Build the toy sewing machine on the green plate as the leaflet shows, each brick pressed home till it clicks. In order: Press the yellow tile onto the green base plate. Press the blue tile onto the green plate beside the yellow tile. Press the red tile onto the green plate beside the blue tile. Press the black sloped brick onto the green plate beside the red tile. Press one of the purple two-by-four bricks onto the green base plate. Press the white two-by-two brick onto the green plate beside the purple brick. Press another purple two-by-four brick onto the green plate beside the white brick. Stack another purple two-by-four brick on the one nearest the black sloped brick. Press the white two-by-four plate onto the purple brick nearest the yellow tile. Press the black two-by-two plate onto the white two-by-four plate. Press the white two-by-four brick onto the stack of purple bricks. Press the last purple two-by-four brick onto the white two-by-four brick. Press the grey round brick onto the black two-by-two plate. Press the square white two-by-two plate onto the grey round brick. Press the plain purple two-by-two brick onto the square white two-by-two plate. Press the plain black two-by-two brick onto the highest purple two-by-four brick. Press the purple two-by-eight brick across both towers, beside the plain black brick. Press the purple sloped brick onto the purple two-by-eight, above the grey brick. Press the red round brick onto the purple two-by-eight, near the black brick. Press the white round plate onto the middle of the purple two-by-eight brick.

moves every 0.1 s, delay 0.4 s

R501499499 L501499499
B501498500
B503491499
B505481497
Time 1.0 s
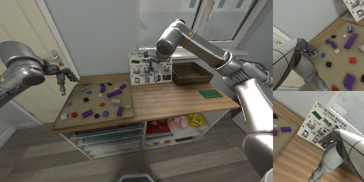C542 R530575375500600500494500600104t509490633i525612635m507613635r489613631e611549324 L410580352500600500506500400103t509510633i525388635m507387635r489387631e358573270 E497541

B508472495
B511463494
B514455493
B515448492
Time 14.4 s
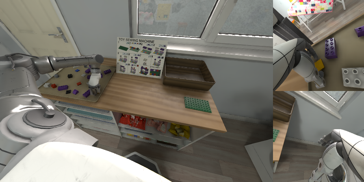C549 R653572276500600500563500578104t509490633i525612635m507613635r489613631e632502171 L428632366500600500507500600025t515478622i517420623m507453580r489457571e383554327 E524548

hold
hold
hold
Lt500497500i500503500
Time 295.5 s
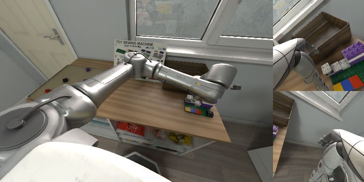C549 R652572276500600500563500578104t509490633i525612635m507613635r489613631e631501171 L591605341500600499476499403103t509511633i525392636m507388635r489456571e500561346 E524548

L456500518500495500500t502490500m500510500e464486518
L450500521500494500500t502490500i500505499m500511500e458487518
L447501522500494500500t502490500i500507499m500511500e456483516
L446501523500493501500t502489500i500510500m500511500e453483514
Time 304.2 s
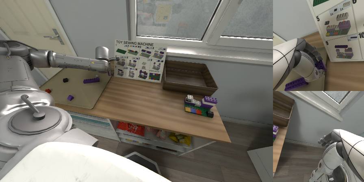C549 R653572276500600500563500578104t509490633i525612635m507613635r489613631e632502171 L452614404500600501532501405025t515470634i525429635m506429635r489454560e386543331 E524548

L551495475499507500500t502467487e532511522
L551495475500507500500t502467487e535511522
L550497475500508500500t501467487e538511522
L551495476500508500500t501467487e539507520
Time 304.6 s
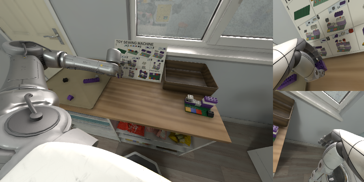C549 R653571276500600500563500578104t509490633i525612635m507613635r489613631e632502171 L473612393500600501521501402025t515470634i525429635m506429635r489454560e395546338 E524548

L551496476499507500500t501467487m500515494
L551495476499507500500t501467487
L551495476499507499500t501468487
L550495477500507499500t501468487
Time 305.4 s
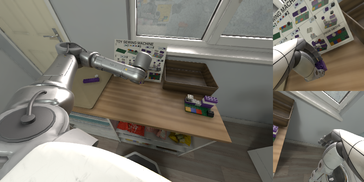C549 R653571276500600500563500578104t509490633i525612635m507613635r489613631e631502171 L517609373500600500500500400025t515470634i525429635m507428635r489454560e427554355 E524548

L551493478500508499500t501468488
L550495478500508499500t501468488
L551494478500507499500t501468487
L551494478500507499500t501468487e550499491
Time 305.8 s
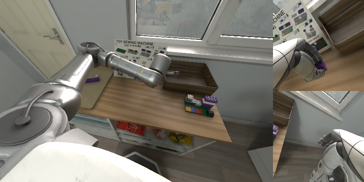C549 R652571276500600500563500578104t509490633i525612635m507613635r489613631e631502171 L539607363499600500490500401025t515470633i526429635m507429635r489454560e449554358 E524548

L550494478500506499500t501468488e548495489
L549495479500505499500t501468488
L545497480t501468488
L539500483t501468488
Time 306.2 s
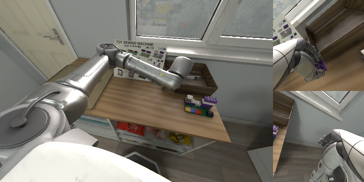C549 R652572276500600500563500578104t509490633i525612635m507613635r489613631e631502171 L561605354499600500479500402025t515470633i526429635m507429635r489454560e470555357 E524548

L529505487500501499500t500468488
L521508491t500468488
L512510495t500468488
L505509497t500468488e506503496
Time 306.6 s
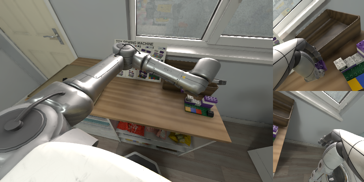C549 R652571276500600500563500578104t509490633i525612635m507613635r489613631e631501171 L582603345499600500472499404025t515470634i526429635m507429635r489454560e490553351 E524548

L500505499t500468488
Lt500468488
Lt500468488m499516493
Lt500468488
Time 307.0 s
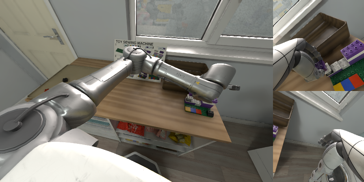C549 R652571276500600500563500578104t509490633i525612635m507613635r489613631e631501171 L592606341499600499471499404025t515470634i526429635m507429635r489454560e499555347 E524548

Lt500468488
Lt500468488
Lt500468488
Lt500468488
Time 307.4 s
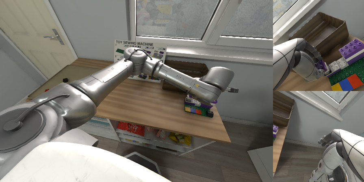C549 R652572276500600500563500578104t509490633i525612635m507613635r489613631e631502171 L592609341500600500471500404025t515470634i526429635m507429635r489454560e500556346 E524548

L498499500t500468488
L497499500t500468488
Lt500468488i498517494
Lt500468488
Lt500468488
Lt500468488
L499500500501499500500t500468488
L500502502t500468488
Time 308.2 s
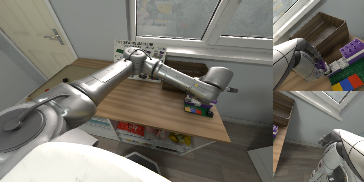C549 R652572276500600500563500578104t509490633i525612635m507613635r489613631e631502171 L592609341500600500472500404025t515470634i526429635m507429635r489454560e499556347 E524548

L500504503500499500500t500468488
L499504502t500468488
L498504500t500468488
L498505499t500468488
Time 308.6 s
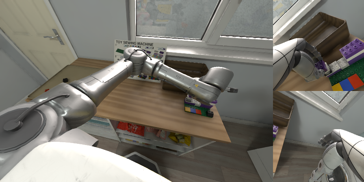C549 R652572276500600500563500578104t509490633i525612635m507613635r489613631e631502171 L592609341500600500472500404025t515471634i526429635m508429635r489454560e500556346 E524548

L499506499t500468488
L499509499t500468488
L499513499t500468488
L499516499t503467488
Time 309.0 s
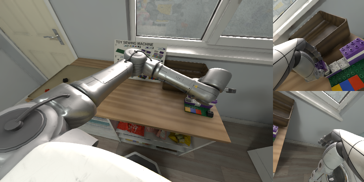C549 R652572276500600500563500578104t509490633i525612635m507613635r489613631e631502171 L592611342500600500473500404025t515471634i526429635m508429635r489454560e500558346 E524548

L499518499t503467488
Lt503467487
Lt503467487
Lt503467488
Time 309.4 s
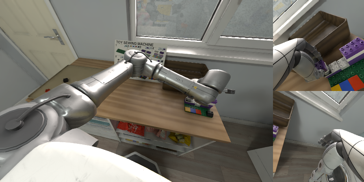C549 R652572276500600500563500578104t509490633i525612635m507613635r489613631e632502172 L593612343501600501473501404025t515471633i526430635m507429634r489454560e500559347 E524548

Lt503467488
L499508499t504466488
L498500499t504466488
L498494499t504466488
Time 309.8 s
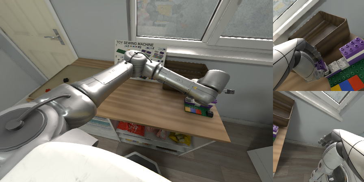C548 R653572277500600500563500578104t509490633i525612635m507613635r489613631e633502172 L593612343501600501473501404025t515471633i526430634m507429634r489454560e501559347 E524548

L498491499t504466487
L498490499t504467488
Lt503467488
Lt503467488
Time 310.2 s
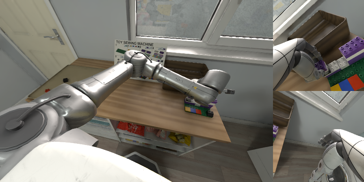C549 R652572276500600500563500578104t509490633i525612635m507613635r489613631e632502172 L593612342500600500473500404025t515471633i526430635m507429634r489454560e500559346 E524548

Lt504467488
Lt504467488
Lt504467488
Lt504467488
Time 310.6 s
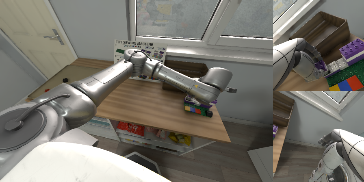C549 R652572276500600500563500578104t509490633i525612635m507613635r489613631e631502171 L592610342500600500473500404025t515471634i526429635m508429634r489454560e500558346 E524548

L498498500500500499500t504467488
L497496501499501497500t504467488
L497496502t504467488
L497498501t504467487
L498501499500500499500t504467487e501498500
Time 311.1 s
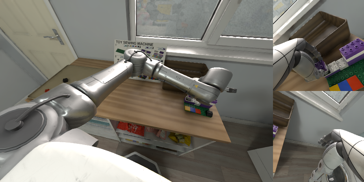C549 R652572276500600500563500578104t509490633i525612635m507613635r489613631e631502171 L592610342500600500473500404025t515471634i526429635m508429634r489454560e500558346 E524548

L499504499t504467488
L499505499t504467488
L499508499t504467488
L499509500t504467488
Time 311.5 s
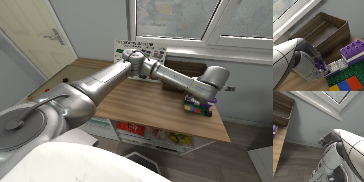C549 R652572276500600500563500578104t509490633i525612635m507613635r489613631e631502171 L592609343502600499472500404025t515471634i526429635m508429634r489454560e498558347 E524548

L498509500t504467488
L498510500t504467488
Lt504467488
Lt503467487
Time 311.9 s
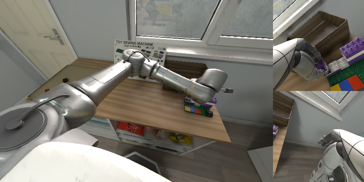C549 R652572276500600500563500578104t509490633i525612635m507613635r489613631e631502171 L592612343503600499472500404025t515471634i526429635m508429634r489454560e498559347 E524548

Lt503467487
Lt503467487
L498506500t504467487
L498501499t503467487
L498499500t501482495i499508498m499508497
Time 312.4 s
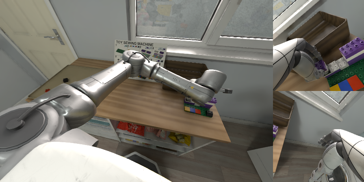C549 R652572276500600500563500578104t509490633i525612635m507613635r489613631e632502172 L592613343503600500472501404025t515471634i526430635m508429634r489454560e498560348 E524548

L498498500t500501500i500501500m500501500
Li500499500m500499500
L498498498
L498493499t500499500i500499500m500499500
L499484499t500500499i500499500m500499500
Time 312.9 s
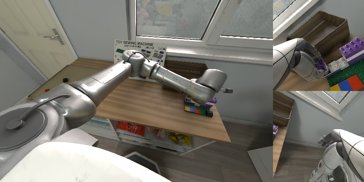C549 R652572276500600500563500578104t509490633i525612635m507613635r489613631e631502171 L592612343503600499472500404026t515471633i526429635m507429634r489454560e498559347 E524548

L491478502500499500500t499504500i500495500m500495500r500500501
L477478506500498500500t499506500i500493500m500493500r500502505e482486510
L462484511500497500500t499505500m499495500r500503507
L451493514500496500500t500502500r500503507
